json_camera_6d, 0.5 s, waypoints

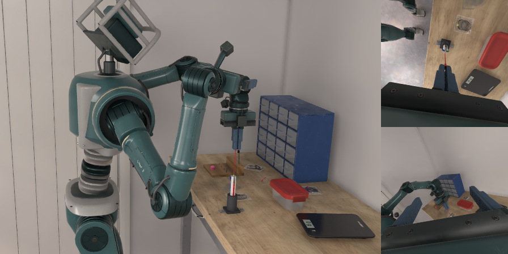R 112 -132 1233, 45 -14 88, 87 29 -40, 110. L 158 64 1580, -3 97 23, 97 -3 25, 3. Base. Camera 1576, 3 -97 -25
{"right": {"position": [0.112, -0.132, 1.233], "rotation": [0.201, -0.947, -0.251, 0.871, 0.290, -0.397], "gripper": 0.110}, "left": {"position": [0.158, 0.064, 1.580], "rotation": [-0.251, -0.229, 0.941, 0.968, -0.032, 0.250], "gripper": 0.003}, "base": [0.000, 0.000, 0.000]}

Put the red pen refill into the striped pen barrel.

{"right": {"position": [0.112, -0.132, 1.232], "rotation": [0.201, -0.947, -0.252, 0.871, 0.290, -0.397], "gripper": 0.110}, "left": {"position": [0.157, 0.077, 1.584], "rotation": [-0.250, -0.230, 0.941, 0.968, -0.031, 0.250], "gripper": 0.000}, "base": [0.000, 0.000, 0.000]}
